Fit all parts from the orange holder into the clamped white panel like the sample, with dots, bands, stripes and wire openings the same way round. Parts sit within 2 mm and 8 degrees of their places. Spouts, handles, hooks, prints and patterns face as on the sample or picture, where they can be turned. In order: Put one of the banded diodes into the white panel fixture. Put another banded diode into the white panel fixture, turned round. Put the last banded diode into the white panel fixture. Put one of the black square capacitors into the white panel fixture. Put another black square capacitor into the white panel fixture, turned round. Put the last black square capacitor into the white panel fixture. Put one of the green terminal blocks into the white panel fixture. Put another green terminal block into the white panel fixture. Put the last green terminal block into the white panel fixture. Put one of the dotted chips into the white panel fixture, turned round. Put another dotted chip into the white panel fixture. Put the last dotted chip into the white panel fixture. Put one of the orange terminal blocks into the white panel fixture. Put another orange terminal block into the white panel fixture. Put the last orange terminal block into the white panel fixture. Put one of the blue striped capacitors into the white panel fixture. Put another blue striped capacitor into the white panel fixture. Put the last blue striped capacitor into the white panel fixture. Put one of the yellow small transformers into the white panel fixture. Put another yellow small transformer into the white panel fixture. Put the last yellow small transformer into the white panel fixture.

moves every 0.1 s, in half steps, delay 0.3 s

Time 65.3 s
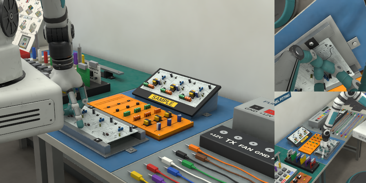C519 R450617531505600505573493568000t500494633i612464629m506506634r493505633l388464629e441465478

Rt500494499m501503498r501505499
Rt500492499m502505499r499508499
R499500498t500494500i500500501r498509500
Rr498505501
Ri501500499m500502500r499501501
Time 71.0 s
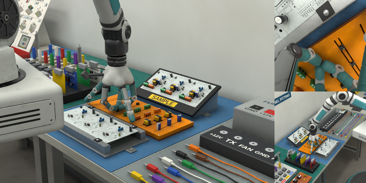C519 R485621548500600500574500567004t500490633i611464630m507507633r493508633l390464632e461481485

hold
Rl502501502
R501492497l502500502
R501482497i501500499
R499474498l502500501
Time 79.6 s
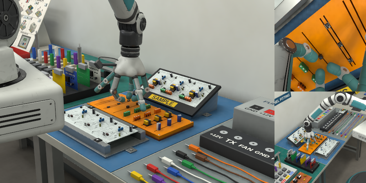C519 R494616556495600495574507567024t500480633i613463629m512516633r488516633l388463630e466487487

R499496498
hold
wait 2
R499508498t500504500m497497500r502497500
R498516497t500502499m498498499r501498499
R498518497t500507495i497501503m495494495r505494495l502501501
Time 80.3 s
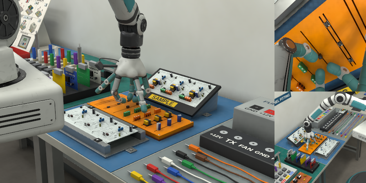C519 R494617556495600495574507567024t500480633i613463629m512516633r488516633l388463630e466488487

R498512497t500502500i501500500m499498500r502498500l499500499
R500506496t500502499i500501500m498497499r502498499l500500499
Rt500506496i498501502m496494496r504495496l503501503
Rt500500502i501500499m500500501r500500501l499500499
R499498498t500502500i501499499m499498499r502498499l501500501
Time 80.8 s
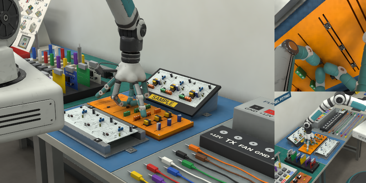C519 R494621556495600495574507567014t500485631i612464630m508512632r491512632l388464630e466491488

Rt500497504i503499497m501502503r499502503l498499498
Rt500502502m498498502r501498502
Rt500503502r502498502
Rt500504501m497497501r502497501l499500499
Rt500505500m496496500r503496500
Rt500500499m499499499r504495500
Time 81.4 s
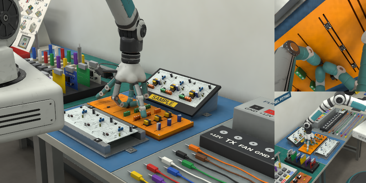C519 R494621556495600495574507567010t500487632i611464631m508510632r492511632l388463630e466491488

Rt500501499m498499498r502498499
Rt500502498i501500499m498498497r502499497l502501502
Ri499500500l504501503
Rl504501504
Rl504501503
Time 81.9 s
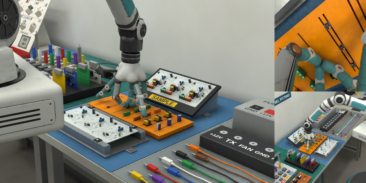C519 R494621556495600495574507567004t500489633i611464631m507507633r494507634l388463629e466491488

Ri502499499l503501503
Rl503501503
hold
Ri500500499
R501492497i497501502l499500499
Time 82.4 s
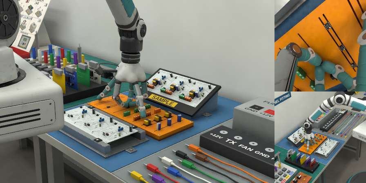C519 R494621556495600495574507567005t500490633i606465635m507508633r493508633l392465633e466491488

R501482497
R499474498
R498472497
R499480498
hold
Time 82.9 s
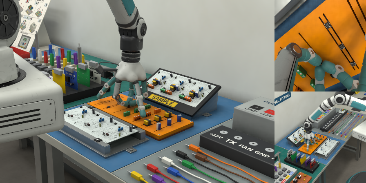C519 R494619556495600495574507567004t500490633i606465634m507508633r493508633l394465635e466490487

hold
hold
R495496491500490500500
R490494487500476500500
R484492484502464499500
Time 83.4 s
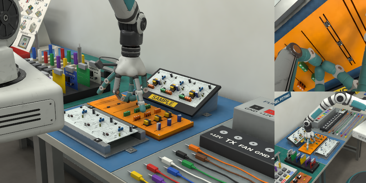C519 R494616556495600495574507567004t500490633i605466635m507508633r493508633l395466636e466488487

R479492480502454499500
R475490473502440499500
R473488469502432499500
R472488468500428500500
R472490468500426500500
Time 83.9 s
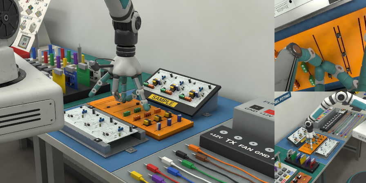C519 R490615552497600495549506587004t500490633i605466635m507508633r493508633l395466636e464484485

R470494469503426501500
R470496469503426501500
R472498468500426500500
R470498469500426500500
R469498467501426502500
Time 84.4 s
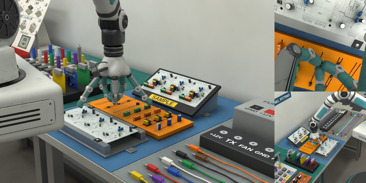C519 R482613544501600496482504598004t500490633i605466635m507508633r493508633l395466636e459475482

R471496466501426502500
R472498468501426502500
R470498469501426502500
R469498467501426502500
R472498468501426502500
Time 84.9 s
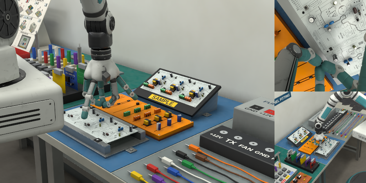C519 R475613535503600498422503562004t500490633i605466635m507508633r493508633l395466636e455469478

R472500468501426502500
R472500468501426502500
R472500468499428503500
R473498469498430501500
R475498473498438501500
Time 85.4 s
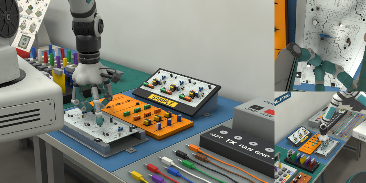C519 R467613527502600500400502496004t500490633i605466635m507508633r493508633l395466636e451464475

R480500477501448502500
R486502483501460502500m497498498
R489504485500472500500
R492508491500484500500
R495512496
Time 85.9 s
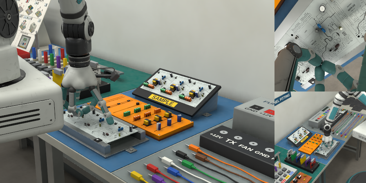C519 R460613521500600501419500442004t500490633i605466635m507508633r493508633l395466636e449461472

R499508498500498500500
hold
hold
hold
hold
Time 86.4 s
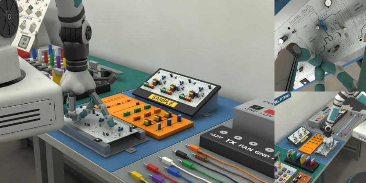C519 R459616519500600500426500433004t500490633i605466635m507508633r493508633l395466636e448462474

R499498498
R497498499
R499498498
R501500495
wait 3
R498498497
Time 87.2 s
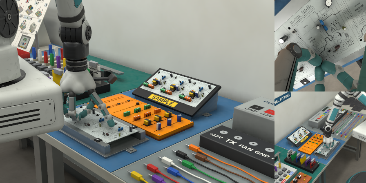C519 R459616519500600500426500433004t500490633i605466635m507508633r493508633l395466636e448462474

hold
hold
R502498499
hold
hold
hold
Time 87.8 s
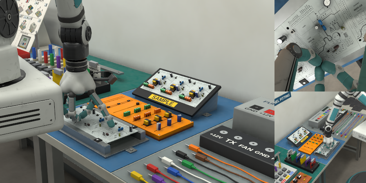C519 R459616519500600500426500433004t500490633i605466635m507508633r493508633l395466636e448462474

R499500498
R499504498
hold
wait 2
R499500498
hold
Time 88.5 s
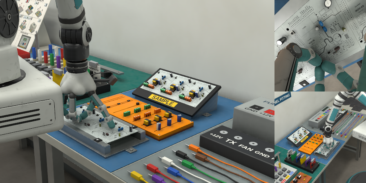C519 R459617519500600500426500433004t500490633i605466635m507508633r493508633l395466636e448463474

R499500498
hold
hold
Rt500501499m498498498r502499499
Rt500501500m499499500r501500500l499500499
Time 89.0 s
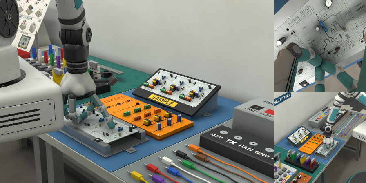C519 R459617519500600500426500433004t500490633i605466635m507508633r493508633l395466636e448463475

Rt500499500m500501500r500501500l499500500
Rr499501500
Rt500498500m501501500
Rt500496500i503499498m502504500r498503500l496498497
Rt500496500i505498496l494498495
Ri506498495m501503499r499503499l494498495
Rl495499496
Ri503499497l497499497
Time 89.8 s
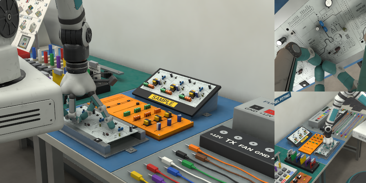C519 R459617519500600500426500433008t500488633i606465635m507509633r492509633l394466635e448463475

hold
R501490497
R501484497i501500499l498499498
R500478496l497499497
R498476497
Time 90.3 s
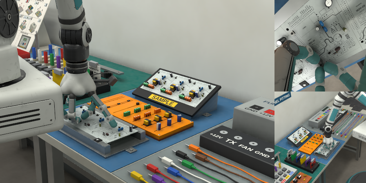C519 R459617519500600500426500433014t500485633i612463630m508512632r491512632l389464631e448463475

R499482498l498499498
hold
hold
R509498508t500498499m501502500r500501500
R520498519t500495499m503505500r498504500
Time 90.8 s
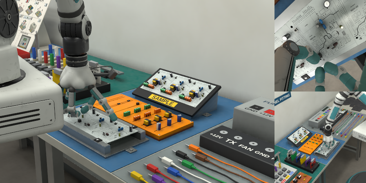C519 R459612519500600500426500433014t500485633i613463629m508512632r491512632l388464630e448460471

R531500530m503504500
R541500539t500497500
R552498551
R560498560
R565498564
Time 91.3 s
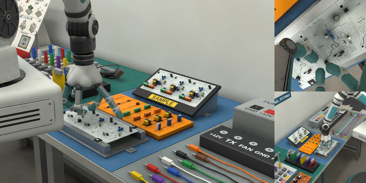C519 R464613525500600500426500433022t500481632i613463629m511515632r489515632l387463629e450462473

R566498566
R567496568
R567498568
R565500564
R563502561
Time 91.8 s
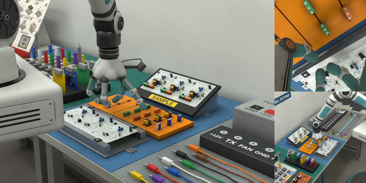C519 R482613542500600500426500433023t500480632i613463629m511516632r489516632l387463629e458471479

R556504553
R543508542
R528512528
R516516516
R507510505
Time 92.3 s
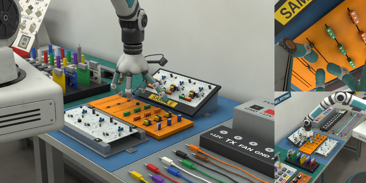C519 R498614559500600500426500433023t500480632i613463629m511516632r489516632l387463629e466486486

hold
hold
R499498498
hold
hold
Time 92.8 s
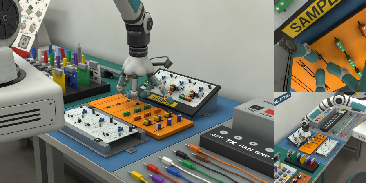C519 R502617563500600500426500433023t500480632i613463629m511516632r489516632l387463629e468493488

hold
R498506497t500503500m498497500r502497500
R498514497t500502499m499499499r501499499l501500501
R499518498t500507496i498501502m496495496r504495496l503501502
R499512498t500502500i501500500m499498500r501499500l501500500
R499506498t500502499i499500501m499498499r501498499l500501500
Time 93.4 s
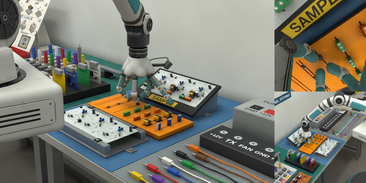C519 R502618563500600500426500433021t500482632i613463629m511515632r489515632l387463629e468493488

Rt500506496i496501503m496494496r504494496l503501503
Rt500500502i500499500m500500502r500499502l498500499
Rt500503499i499500501m498498499r501498499l502500502
Rt500497504i503499498m501502503r499502503l498499498
Rt500502502m499499502r501499502
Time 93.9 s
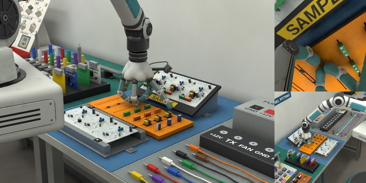C519 R502621563500600500426500433009t500488629i610464631m508510629r493510629l389464631e468495489

Rt500502502m498498502r502498502
Rt500504501m498497501
Rt500505500m497496500r503496500
Rt500505500m496496500r503496500
Rt500502498m498498498r502498498
Ri498501502r502499498l503501503
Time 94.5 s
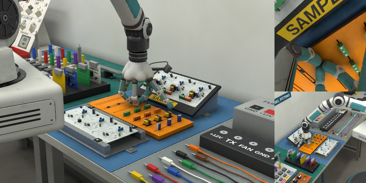C519 R502621563500600500426500433006t500490633i613463629m507509633r493509633l387463629e468495489

Ri497501503l504502504
hold
Ri497501503m498500499l502501502
hold
hold
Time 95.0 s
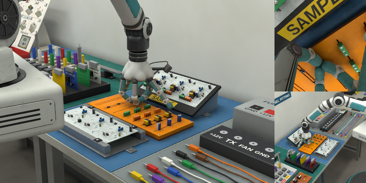C519 R502621563500600500426500433005t500490633i611464631m507508633r493508633l390464632e468495489

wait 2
R500490496
R500482496
R499474498m498499499
R499472498
R499480498
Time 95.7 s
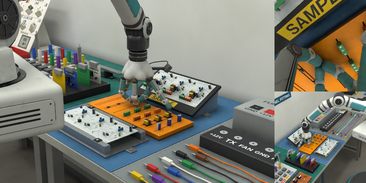C519 R502620563500600500426500433005t500491632i609464633m507509633r493508633l391465633e468495489

hold
hold
Ri501500499l499500499
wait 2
Ri501500499l499499499
Ri501500499l499499499
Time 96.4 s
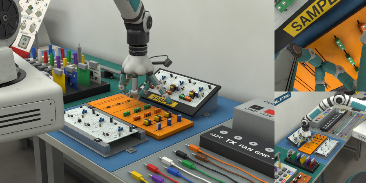C519 R502616563500600500426500433005t500491632i609464633m507509633r493508633l391465633e468492488

Ri501500499
Ri501500499
Ri501500499
Ri501500499l499500499
Ri501499499
Ri501499499
Ri501499499l499500499
R500496496i506498495l495498495
R494492485i506498495l495498495
R486488471
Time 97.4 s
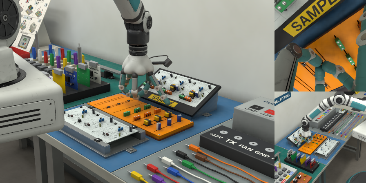C519 R502616563500600500426500433005t500491632i603466638m507509633r493508633l393465634e468492488

R479482455i505498495l495498495
R473480441i505498495l495498495
R467480427i505498495
R460484414l495499495
R456490408i506499495l495499495
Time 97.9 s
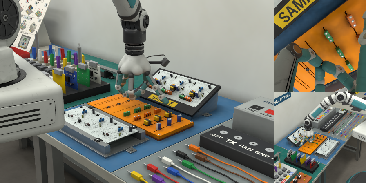C519 R498613556500600500426500433005t500491632i607465635m507509633r493508633l391464633e466485485

R456494408l495499495
R456498408i505499495
R456500408i505498495l495498495
R456502408i505498495l495498495
R458504411l495498495
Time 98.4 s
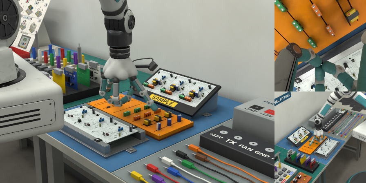C519 R487611532500600501426501433005t500491632i611464631m507509633r493508633l389464631e462469475

R465506423i505498495l496499495
R471508438
R479510455
R484510468l496499496
R491510480
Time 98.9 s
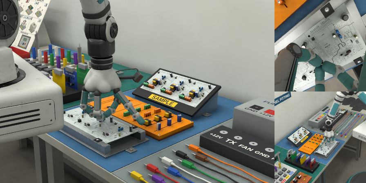C519 R476612510500600501426501433005t500491632i616462626m507509633r493508633l384462626e458459467

R497512490
R500508496l499499498
hold
hold
Rl497499497
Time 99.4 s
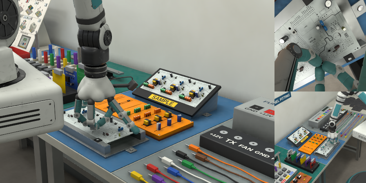C519 R473616504500600500426500433005t500491632i616462626m507509633r493508633l382462624e457459467

hold
R499498498
Rl498500498
hold
hold
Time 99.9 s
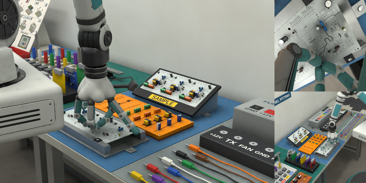C519 R473616504500600500426500433005t500491632i616462626m507509633r493508633l383462625e457459467

R499502498
R499506498l501500500
hold
hold
Rl497499496
hold
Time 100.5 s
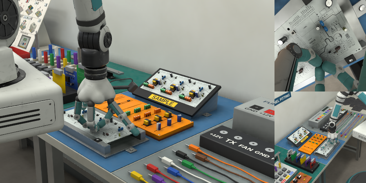C519 R473617504500600500426500433005t500491632i616462626m507509633r493508633l383462625e458460468

hold
R499500498
R499502498
hold
hold
Rt500501500m499499499r501499499l497499496
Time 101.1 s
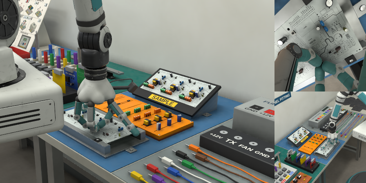C519 R473617504500600500426500433005t500491632i616462626m507509633r493508633l385463627e458460468

Ri501500499r501500500l499500499
Rt500499500i501500500m500501500r500501500l499500500
Rm500501500
Rt500498500m501502500r499501500
Rt500496500i499500501m502503500r498503500l500499500
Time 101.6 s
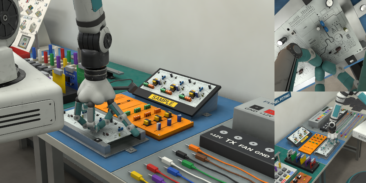C519 R473617504500600500426500433005t500491633i616462626m507509633r493508633l386463628e458460468

Rt500496500i498501502l501500501
Ri498501503
Rt500498500r500502499l502501502
Rm500501499
Ri499500501
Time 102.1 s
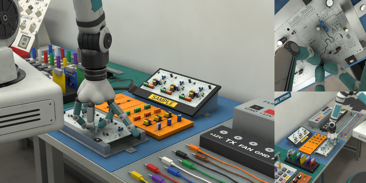C519 R473617504500600500426500433012t500486632i615463627m509511633r491511633l386463628e458460468

R499490498i499500501
R499482498
R501478497
R500478496
R498484497
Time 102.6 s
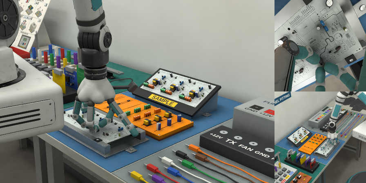C519 R473616504500600500426500433014t500485632i613463629m509512632r491512632l387463629e458460468

hold
hold
hold
R509498508t500496500m502503500r497503500
R517498522t500493500m504506500r495506500
R528498537t500493500
